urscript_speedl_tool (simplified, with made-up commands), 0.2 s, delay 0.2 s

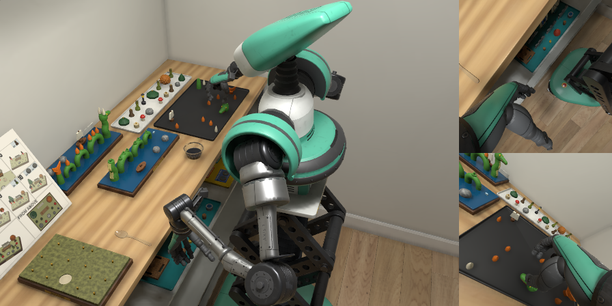R -42 952 1572, -6 100 1, -92 -6 38, 41, tips 15 19 125, 23 75 126, 7 75 125, -10 40 66, -22 39 59. L -78 1062 846, 54 79 -31, 60 -61 -51, 96, tips 15 12 123, 21 -106 124, 4 -106 125, -13 -107 122, -28 -104 102. Base. Camera 1035, 1 62 79, 100 -1 0

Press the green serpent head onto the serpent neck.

right: speedl(in_tool([-0.049, -0.008, 0.031, -0.01, -0.02, 0.13]), a=5)
right: rq_move(144)
right: set_thumb([0.000, 0.000, 0.000])
right: set_index([0.000, 0.000, 0.000])
right: set_middle([0.000, 0.000, 0.000])
right: set_ring([0.000, 0.000, 0.000])
right: set_little([0.000, 0.000, 0.000])
left: speedl(in_tool([0.000, 0.000, 0.000, 0.00, 0.00, 0.00]), a=5)
left: rq_move(0)
left: set_thumb([0.000, 0.000, 0.000])
left: set_index([0.000, 0.000, 0.000])
left: set_middle([0.000, 0.000, 0.000])
left: set_ring([0.000, 0.000, 0.000])
left: set_little([0.000, 0.000, 0.000])
set_base([0.000, 0.000, 0.00])
